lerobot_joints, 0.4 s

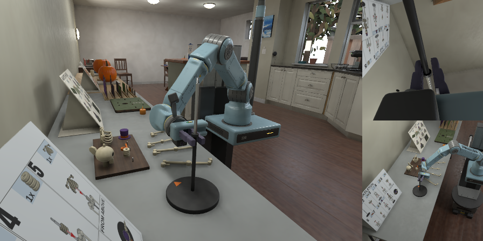R joints 55 54 -12 85 87 94 13, 523 -523 160, 100 2 -3, -2 100 -1, 16. Torso joints 413. Camera 931 -744 363, -86 40 -31, 41 91 2
{"j1.pos": 55.4, "j2.pos": 54.4, "j3.pos": -12.4, "j4.pos": 85.0, "j5.pos": 86.6, "j6.pos": 94.4, "j7.pos": 12.6, "grip.pos": 22, "t1.pos": 413.5}

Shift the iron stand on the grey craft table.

{"j1.pos": 57.0, "j2.pos": 53.7, "j3.pos": -12.5, "j4.pos": 86.8, "j5.pos": 84.3, "j6.pos": 95.7, "j7.pos": 11.3, "grip.pos": 22, "t1.pos": 413.4}
